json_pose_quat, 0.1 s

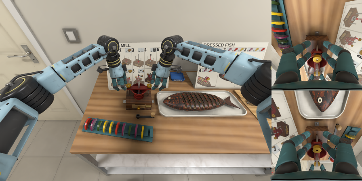R 567 -113 146, 0 15 -99, -100 0 0, 31, tips 19 -24 131, 19 23 131, -19 24 131, -19 -24 131. L 566 75 145, 0 -15 -99, 100 0 0, 31, tips 18 24 131, 19 -23 131, -19 -24 131, -19 23 131. Base. Head 0 46. Camera 135 0 553, 69 0 -72, 0 -100 0
{"right": {"position": [0.567, -0.113, 0.146], "rotation": [0.053, -0.707, 0.704, 0.054], "gripper": 0.031, "thumb": [0.019, -0.024, 0.131], "index": [0.019, 0.023, 0.131], "middle": [-0.019, 0.024, 0.131], "ring": [-0.019, -0.024, 0.131]}, "left": {"position": [0.566, 0.075, 0.145], "rotation": [0.052, 0.707, 0.704, -0.054], "gripper": 0.031, "thumb": [0.018, 0.024, 0.131], "index": [0.019, -0.023, 0.131], "middle": [-0.019, -0.024, 0.131], "ring": [-0.019, 0.023, 0.131]}, "base": [0.000, 0.000, 0.000], "head": [-0.001, 0.802]}

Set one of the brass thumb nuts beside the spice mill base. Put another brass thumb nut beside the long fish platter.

{"right": {"position": [0.568, -0.097, 0.148], "rotation": [0.003, -0.709, 0.706, 0.005], "gripper": 0.032, "index": [0.019, 0.024, 0.131], "middle": [-0.019, 0.025, 0.131], "ring": [-0.019, -0.025, 0.131]}, "left": {"position": [0.566, 0.059, 0.147], "rotation": [0.002, 0.709, 0.706, -0.005], "gripper": 0.033, "thumb": [0.018, 0.025, 0.131], "index": [0.019, -0.024, 0.131], "middle": [-0.019, -0.025, 0.131], "ring": [-0.019, 0.024, 0.131]}}
